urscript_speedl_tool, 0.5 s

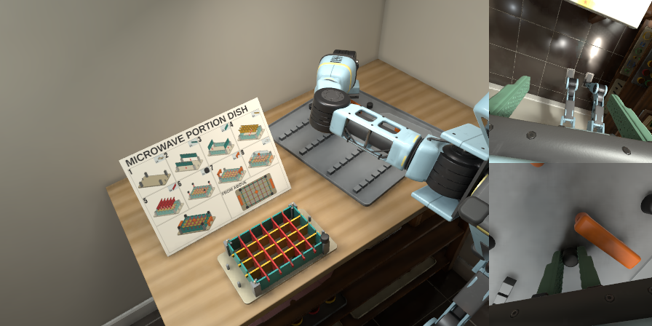R 240 886 1113, 0 100 0, 99 0 -13, 21. L 399 658 48, 0 100 0, -59 0 81, 110. Base. Camera 905, -9 70 71, 99 13 0

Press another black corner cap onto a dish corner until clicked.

speedl(in_tool([-0.062, -0.021, -0.126, 0.00, 0.00, 0.00]), a=5) # right
rq_move(255) # right
speedl(in_tool([0.000, 0.000, 0.000, 0.00, 0.00, 0.00]), a=5) # left
rq_move(0) # left
set_base([0.000, 0.000, 0.000])
